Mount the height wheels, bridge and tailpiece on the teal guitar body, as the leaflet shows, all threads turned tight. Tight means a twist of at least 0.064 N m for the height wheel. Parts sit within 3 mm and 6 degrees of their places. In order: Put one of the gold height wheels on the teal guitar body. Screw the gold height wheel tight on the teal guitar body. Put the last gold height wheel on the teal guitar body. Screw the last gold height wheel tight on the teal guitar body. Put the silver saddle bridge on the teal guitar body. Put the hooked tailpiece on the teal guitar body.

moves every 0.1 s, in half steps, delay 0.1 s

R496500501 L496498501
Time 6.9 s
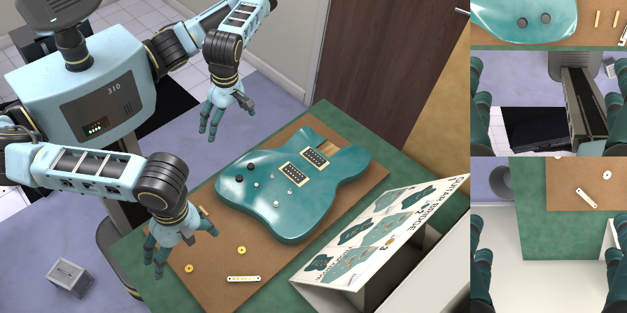C553 R476670331500600500576500565112t519434631i519566631m481566631r481434631e405629355 L496677418500600500424500435112t519566631i519434631m481434631r481566631e515637491

B500503502
B499511507
B498522514
B496533522
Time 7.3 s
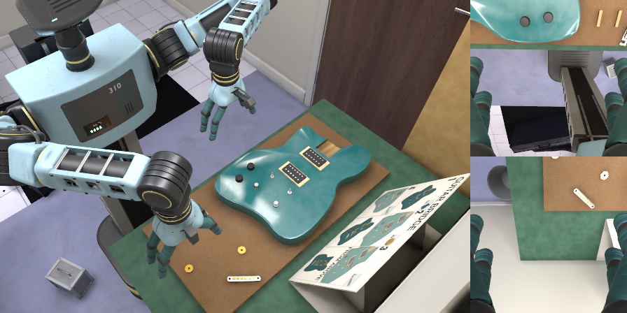C553 R480670334500600501575499566112t519434631i519566631m481566631r481434631e410629358 L499676422500600500425500433112t519566631i519434631m481434631r481566631e517637497

L508502511 B495542528
B494550533
B494556537
B493559540
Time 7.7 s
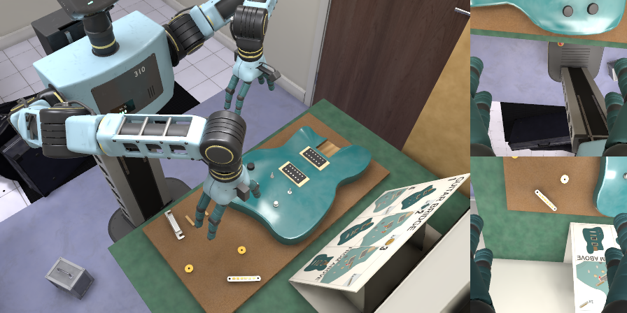C553 R505670358500600500568500573112t519434631i519566631m481566631r481434631e432629375 L515677448500600500432500427112t519566631i519434631m481434631r481566631e525637523

B493560541
B493560540
B493557538
B493552535
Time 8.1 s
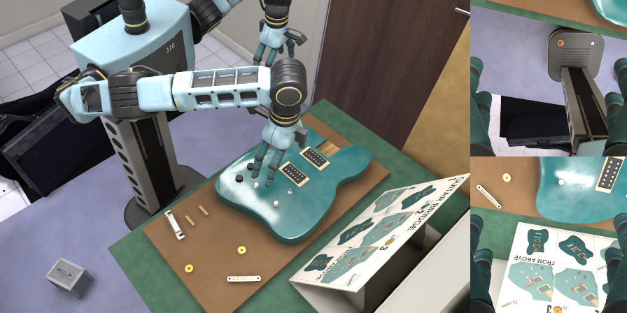C553 R532670391500600500559500581112t519434631i519566631m481566631r481434631e457629398 L532677481500600500441500419112t519566631i519434631m481434631r481566631e533637556

B495545530
B496537524
B497527518
B498516510
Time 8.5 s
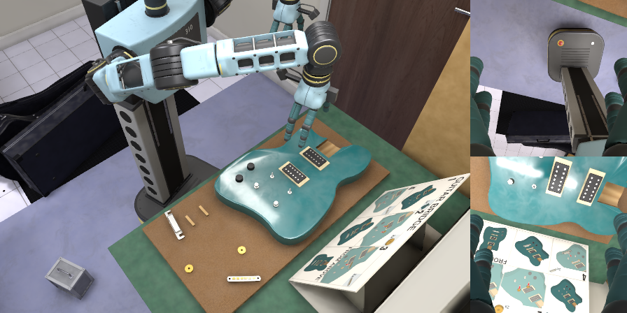C553 R547670413500600500553500585112t519434631i519566631m481566631r481434631e471629414 L540677503500600500447499415112t519566631i519434631m481434631r481566631e535636577

hold
hold
hold
hold
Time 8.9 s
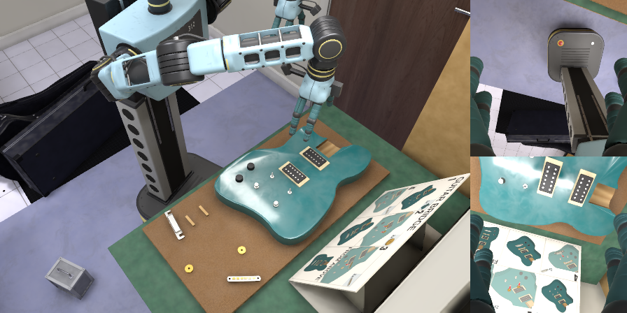C553 R548670414500600500553500585112t519434631i519566631m481566631r481434631e472629416 L540677504500600500448500415112t519566631i519434631m481434631r481566631e536636579

hold
hold
hold
hold
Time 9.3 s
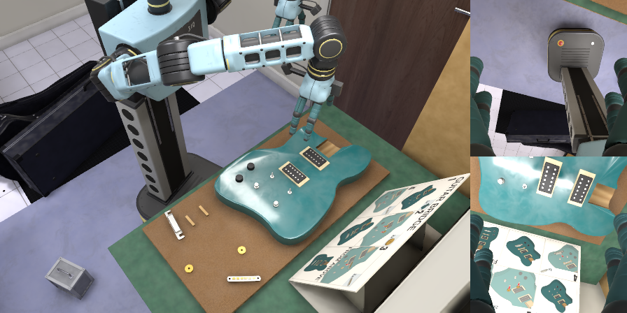C553 R548670415500600500552500585112t519434631i519566631m481566631r481434631e472629416 L540677505500600500448500415112t519566631i519434631m481434631r481566631e535637579

hold
hold
hold
hold
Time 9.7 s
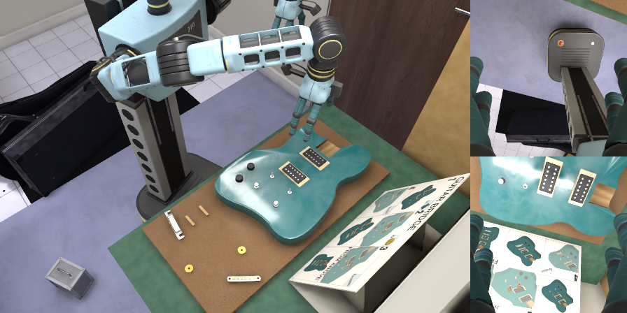C553 R548670415500600500553500585112t519434631i519566631m481566631r481434631e472630416 L540677504500600500448500415112t519566631i519434631m481434631r481566631e536637579

hold
hold
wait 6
R489506495500486498500t500503500i500497500m500497500r500503500
R482516490500466498500t500512500i500488500m500488500r500512500
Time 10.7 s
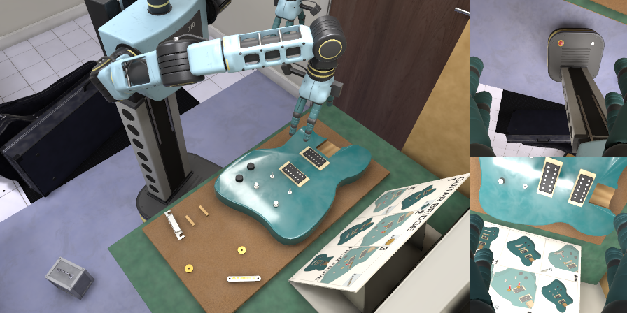C553 R548670415500600500551500586112t519435631i519565631m481565631r481435631e472629416 L540677504500600500448500415112t519566631i519434631m481434631r481566631e535637579

R467532480499432496500
R453546470499400494500t500511500i500489500m500489500r500511500
R438556464499376492500t500511499i500490499m500490499r500510499
R430562461501364490500t500511497i500489499m500489499r500511499
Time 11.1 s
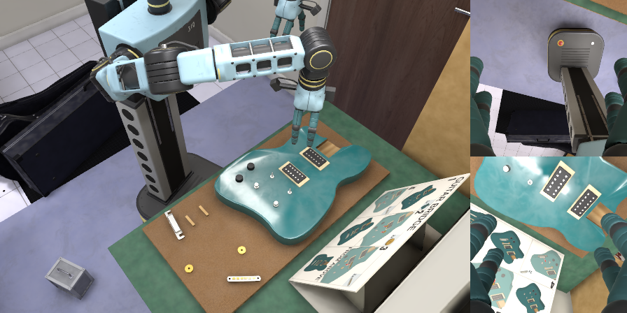C553 R542677411503600500506500600087t519449631i519552631m481552631r481448631e464629405 L540677504500600500448500415112t519566631i519434631m481434631r481566631e536637579

R424566460503358490500t500511491i500489494m500489494r500511494
R420566461505356491500t500516483i500487487m500487487r500513487
R415566457507356493500t500515484i500483483m500483483r500517483e423548426
R413566456507356495500t500512488i500486485m500486485r500514485e424550436
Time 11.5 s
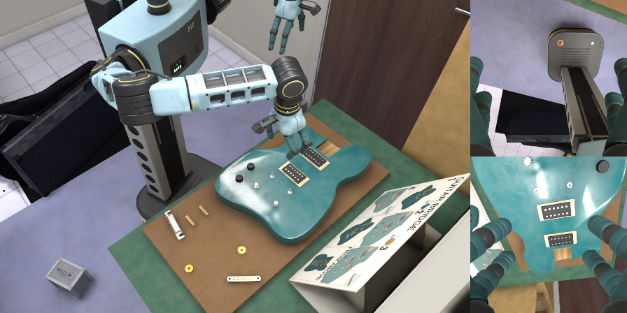C553 R530688404507600506432500573052t519468617i519536621m481536621r481464621e450635390 L540677504500600500448500415112t519566631i519434631m481434631r481566631e535637579

R408568450508356497500t500509493i500490489m500490489r500510489e430554445
R408568446510356497500t500508496i500492493m500492493r500508493e435556453
R407568440510356501500t500502498i500493496m500493496r500507496e440556462
R406568436510354503500t500503499i500498498m500498498r500502498e449550471
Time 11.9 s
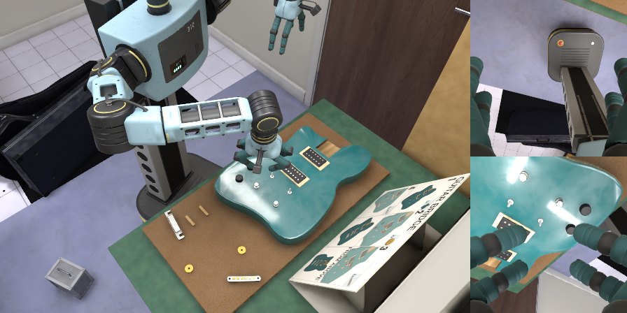C553 R515699396501599514400501500031t519477610i519524610m481524610r481476610e438644382 L540677504500600500448500415112t519566631i519434631m481434631r481566631e536637579

R408568432509354505500i500498499m500498499r500502499e458546478
R409566428509354505500t500502499i500498498m500498498r500502498e463538483
R413566423507354507500t500504498i500494497m500494497r500506497
R414568421505356509500t500501500i500498500m500498500r500502500
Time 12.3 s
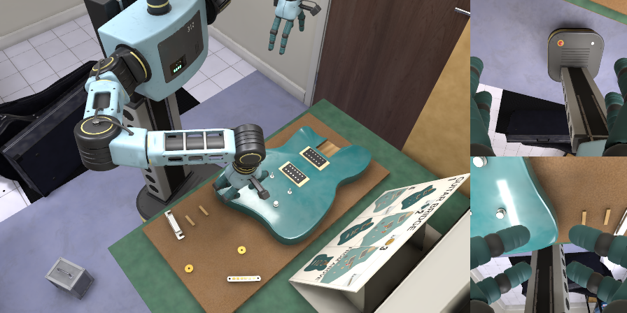C553 R500710384486598514432501427026t519479609i519521608m481521608r481479608e431651378 L540677504500600500448500415112t519566631i519434631m481434631r481566631e536637579

R418570417503358510500t500500501
R419570412501366510500
R417574411499392508500t500499500
R415576411499424506500e445524496
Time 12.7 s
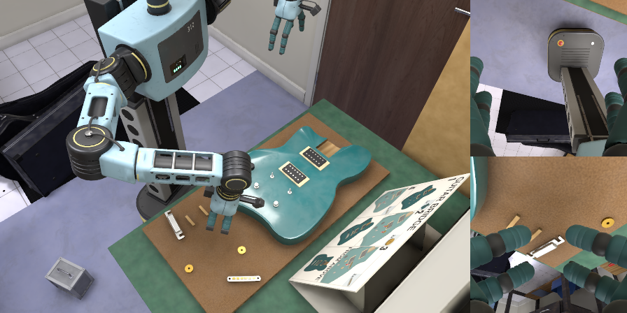C553 R486722370476597501500501400025t519479609i519521609m481521609r481479609e424656377 L540677504500600500448500415112t519566631i519434631m481434631r481566631e536637579

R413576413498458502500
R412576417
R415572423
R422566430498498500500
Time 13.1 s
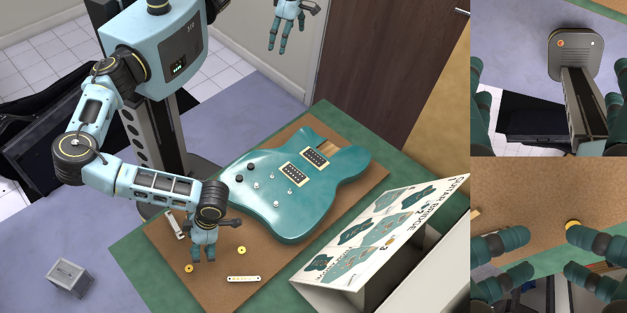C553 R472735356475597496519501402025t519479609i519521609m481521609r481479609e414661376 L540677504500600500448500415112t519566631i519434631m481434631r481566631e536637579

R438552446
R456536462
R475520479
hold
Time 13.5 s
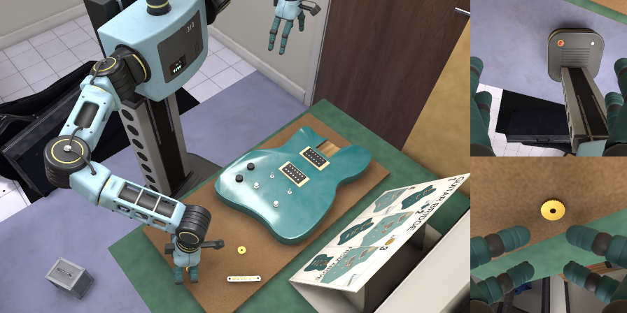C553 R464742348475597496519501402025t519479609i519521609m481521609r481479609e410663377 L540677504500600500448500415112t519566631i519434631m481434631r481566631e536637579

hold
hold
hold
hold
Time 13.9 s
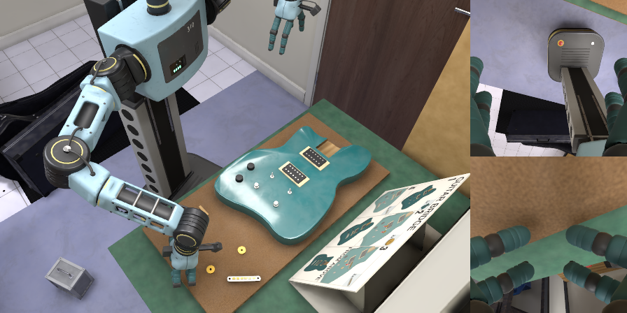C553 R463743347475597496519501402025t519479609i519521609m481521609r481479609e410663377 L540677504500600500448500415112t519566631i519434631m481434631r481566631e536637579

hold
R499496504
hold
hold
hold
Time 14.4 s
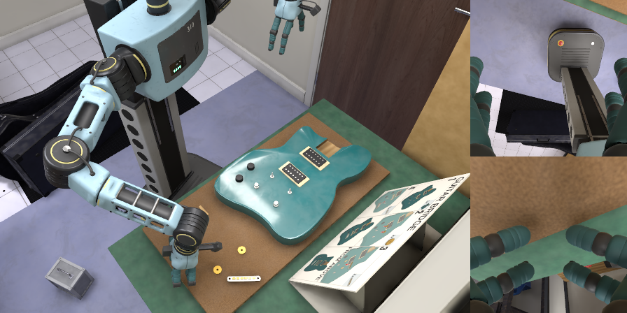C553 R463742348475597496519500402025t519479609i519521609m481521609r481479609e410663377 L540677504500600500448500415112t519566631i519434631m481434631r481566631e536637579

R498486502t500495501i500505501m500505501r500495501
R498470502t500484511i500518512m500518512r500482512
R498442502t500481519i500522520m500522520r500478520
R498420502t500486516
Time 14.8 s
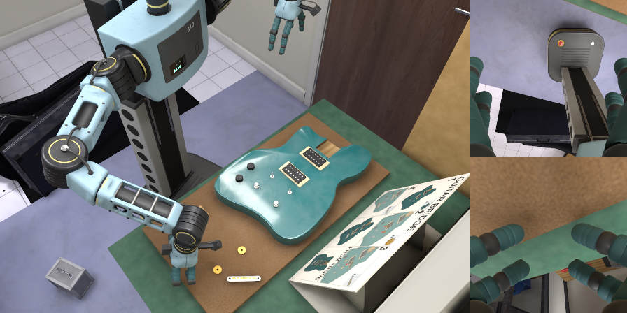C553 R463739348475597495519500402051t519466619i519533619m481533619r481467619e408663377 L540677504500600500448500415112t519566631i519434631m481434631r481566631e536637579

R500402502t500494509
R505394503500500498500t500496504
R521390507503500490500
R538390511503500479500e500474502
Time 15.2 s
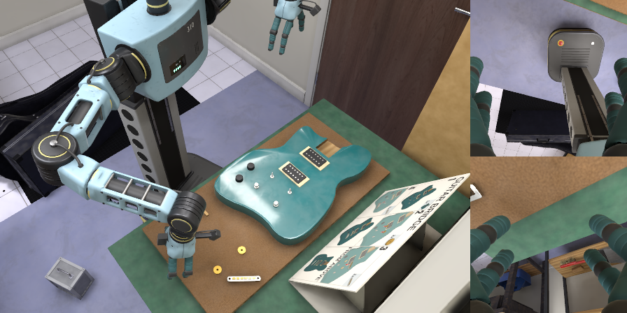C553 R464722348477597495519500402070t519458629i519543629m481543629r481457629e405661378 L540677504500600500448500415112t519566631i519434631m481434631r481566631e536637579

R557396514506500471500
R565406515507500467500
R557426514506500469500
R542448510505500477500
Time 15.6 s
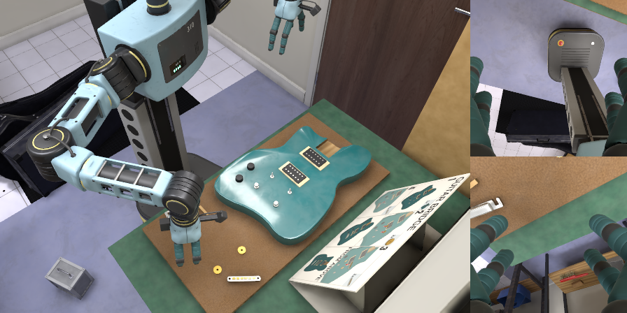C553 R474707350494600499519500402070t519457629i519543629m481543629r481457629e406657378 L540677504500600500448500415112t519566631i519434631m481434631r481566631e536637579

R523470507502500486500
hold
hold
hold
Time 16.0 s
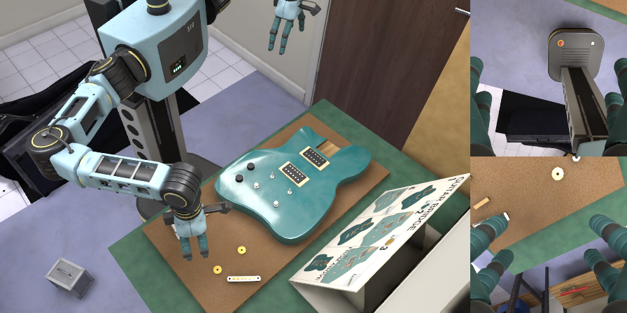C553 R477703351500600500519500402070t519457629i519543629m481543629r481457629e406656378 L540677504500600500448500415112t519566631i519434631m481434631r481566631e536637579

hold
R507508505500496502500t500508490i500485484m500486484r500514484
R516520510499492506500t500515483i500485483m500485483r500515483
R532544516497486510500t500514484i500487484m500487484r500513484
R548566524496480517500t500509489i500493490m500492490r500508490
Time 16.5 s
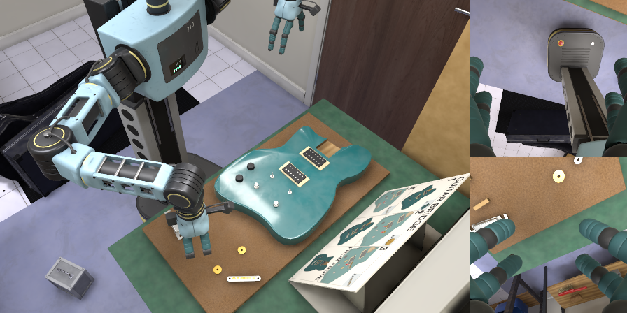C553 R480706351498600499523500403043t519470615i519529615m481530615r481470615e409656378 L540677504500600500448500415112t519566631i519434631m481434631r481566631e536637579

R564584527493474521500t500508494i500492494m500492494r500508494
R573594532491468523500t500501499i500497499m500497499r500503499
R577600534491466523500t500507496i500489494m500489494r500511494
R573604534491468521500t500502499i500499499m500498499r500501499e618516510
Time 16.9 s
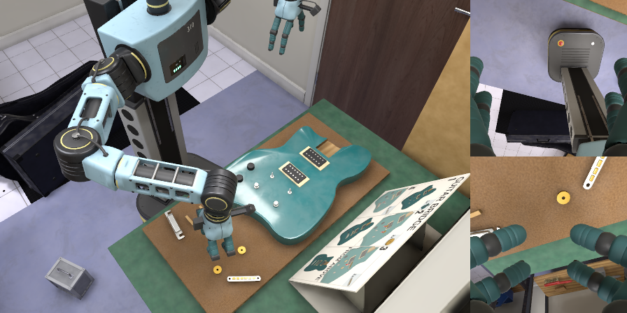C553 R491721356485599494538500408031t519476610i519523610m481523610r481477610e425656377 L540677504500600500448500415112t519566631i519434631m481434631r481566631e536637579

R558606528490474516500i500498499m500498499r500502499e605520514
R543604522491480509500t500500501e579530513
R524586513495488505500t500501500e552528511
R509562507t500501500e529526506
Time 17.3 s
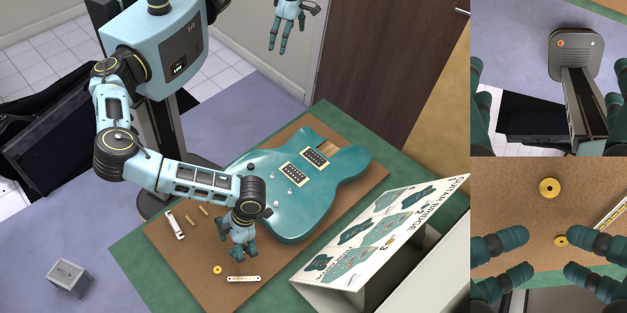C553 R499738359477597488549501413026t519478609i519521609m481521609r481479609e439660379 L540677504500600500448500415112t519566631i519434631m481434631r481566631e536636579

R500536502
hold
hold
hold
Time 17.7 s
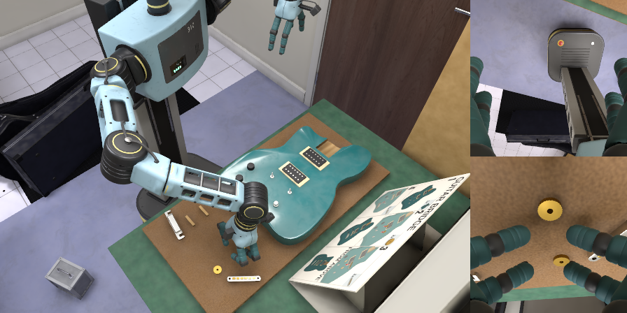C553 R499742359478597487550500413026t519479609i519521609m481521609r481479609e441662379 L540677504500600500448500415112t519566631i519434631m481434631r481566631e535637579

hold
R500506500
R500516498
R500526498500500498500
R498530500
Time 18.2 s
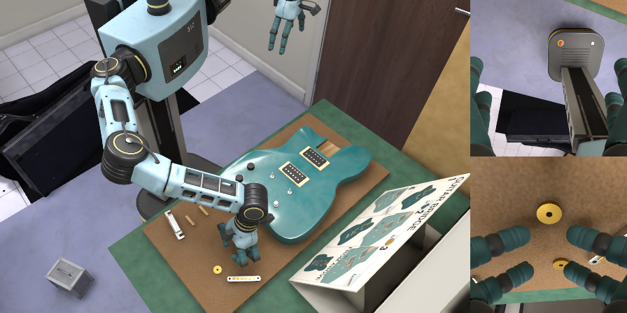C553 R499745359478597487550500413026t519479609i519521609m481521609r481479609e441663379 L540677504500600500448500415112t519566631i519434631m481434631r481566631e535637579

R498528500
R498522500
R498512500
hold
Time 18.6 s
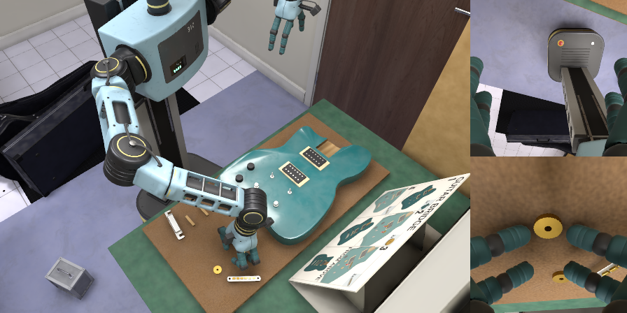C553 R499749359478597487550500413026t519479609i519521609m481521609r481479609e442665379 L540677504500600500448500415112t519566631i519434631m481434631r481566631e535637579

hold
Rt500505500i500495500m500495500r500505500
hold
Rt500505500i500495500m500495500r500505500
Rt500505500i500495500m500495500r500505500
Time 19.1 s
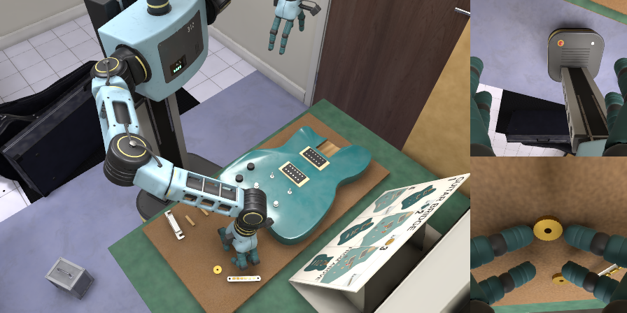C553 R499749359479597487550500413018t519483609i519517609m481517609r481483609e442665379 L540677504500600500448500415112t519566631i519434631m481434631r481566631e535637579

Rt500505500i500495500m500495500r500505500
Rt500499500i500500499m500495500r500505500
Ri500501500m500495500r500505500
Ri500501499m500495500r500505500
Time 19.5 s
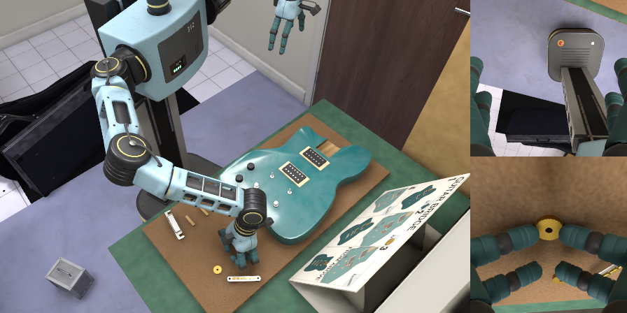C553 R499748359479597487550500413015t519485610i519516609m481512609r481488609e442665379 L540677504500600500448500415112t519566631i519434631m481434631r481566631e536637579

Rm500495500r500505500
Rm500495500r500505500
Rt500501499i500498499m500499499r500501499
Rt500503498i500495498m500497497r500503497
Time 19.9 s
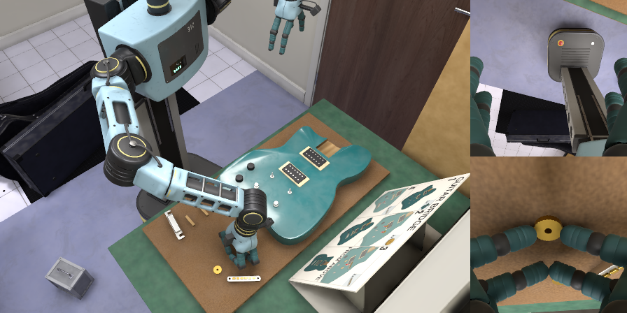C553 R499749359479597487550500413015t519484608i519515608m481507609r481493609e442665379 L540677504500600500448500415112t519566631i519434631m481434631r481566631e535637579

Rm500498497r500502497
hold
R498500502t500502500
Rt500502500i500497499m500497498r500503498
R498500502i500496498m500496498r500504498
R498494502t500503498i500495497m500495497r500505497
R498488500i500494497
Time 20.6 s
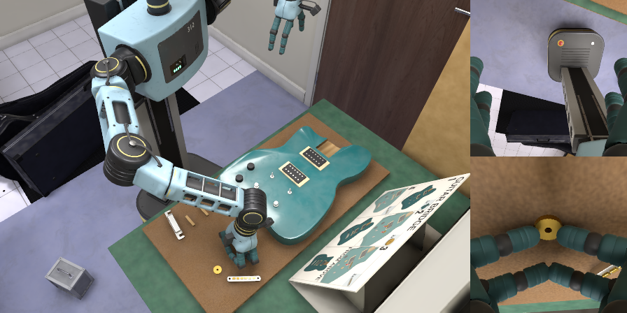C553 R499748359479597487550500413011t519486608i519514608m481506608r481494608e442665379 L540677504500600500448500415112t519566631i519434631m481434631r481566631e536637579

R498480500t500504498i500493496m500494496r500506496
R498470502t500502499i500496498m500497498r500503498
R499450504
R501430510
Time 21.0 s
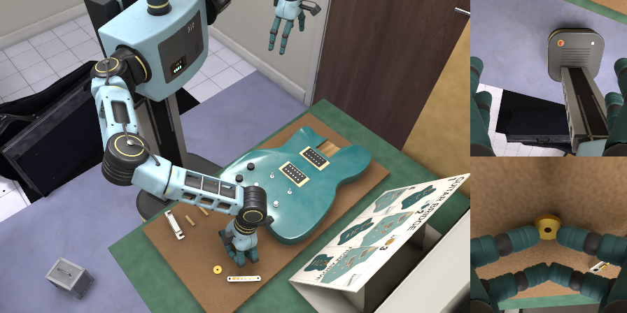C553 R499744359479597487550500413011t519486608i519514608m481506608r481494608e441663379 L540677504500600500448500415112t519566631i519434631m481434631r481566631e535637579

R507408519500494500500
R515400534500486502500t500503499m500496498r500504498
R529418561500462502500t500504498i500494497m500495497r500505497
R544446585500438502500i500493496m500494496r500506496e524470511
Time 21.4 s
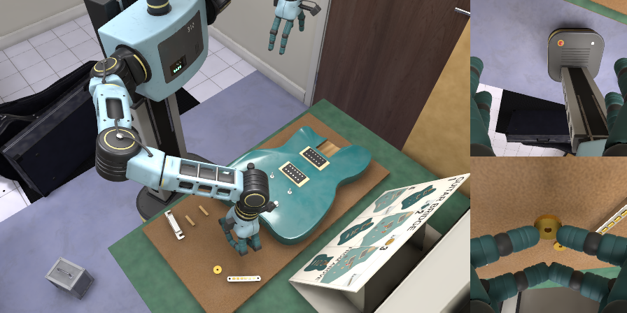C553 R502730364480597486557499418011t519486608i519514608m481506608r481494608e439657379 L540677504500600500448500415112t519566631i519434631m481434631r481566631e535637579

R557472603500420500500t500505497i500492495e538476515
R562488612500410500500m500493495r500507495
R565496618500406500500t500506496i500491494
R565498620500404500500m500492494r500508494
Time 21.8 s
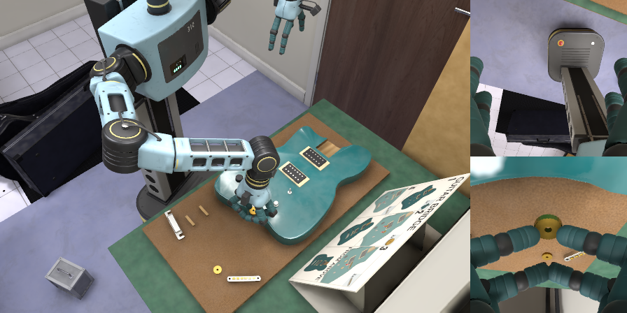C553 R512726381488597477588499453011t519486608i519514609m481505608r481494608e445654381 L540677504500600500448500415112t519566631i519434631m481434631r481566631e536637579

R566498622500404500500
R566498622500406500500
R563502618500410500500
R555506607502420500500
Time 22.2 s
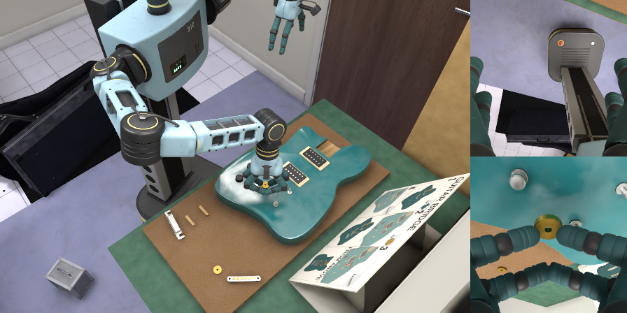C553 R524726400501596474600500505011t519486608i519514609m481505608r481495608e455653386 L540677504500600500448500415112t519566631i519434631m481434631r481566631e536637579

R539514579502442498500
R521520546502466498500
R507518519
R501510506t500505497i500492495m500494496r500506496
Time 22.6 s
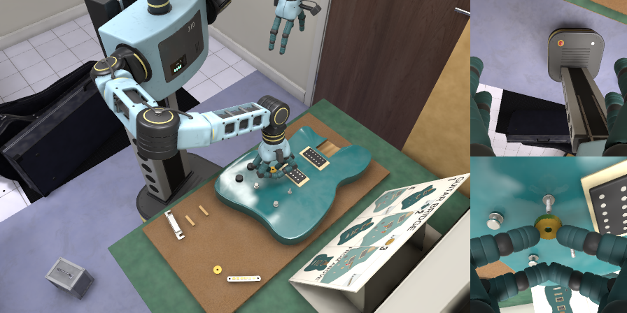C553 R529729410508597475595500530011t519486608i519514609m481505608r481495608e460655389 L540677504500600500448500415112t519566631i519434631m481434631r481566631e536637579

Rt500503499i500495497m500496498r500504498
Ri500496498m500497499r500503499
Rm500497498r500503498
hold
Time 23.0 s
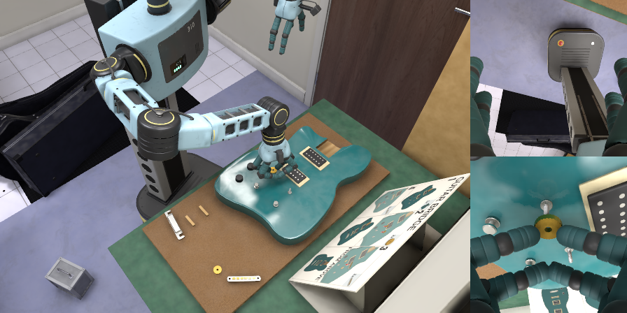C553 R529729411509597476595499531011t519486609i519514609m481506609r481494609e460655389 L540677504500600500448500415112t519566631i519434631m481434631r481566631e536637579

Ri500495497
hold
R495500497
hold
hold
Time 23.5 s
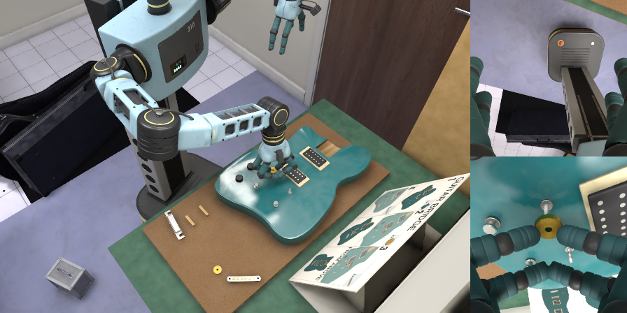C553 R529730410509597476595499531011t519486609i519514609m481506609r481494609e459655389 L540677504500600500448500415112t519566631i519434631m481434631r481566631e536637579

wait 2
R496502503e507496505
R496504503500500502500
R496506503
R496508503
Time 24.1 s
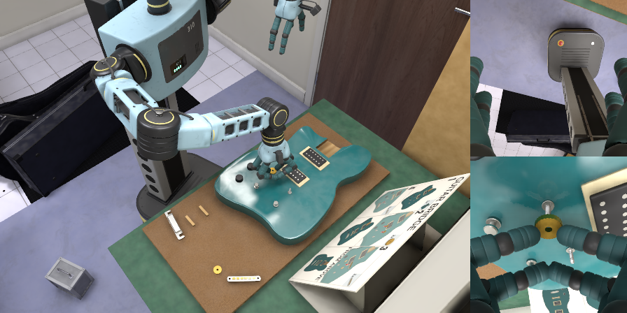C553 R529730410508597476595500531011t519486609i519514609m481506609r481494609e460654389 L540677504500600500448500415112t519566631i519434631m481434631r481566631e536636579

R498508500
R498508500
R498508500
R498508500
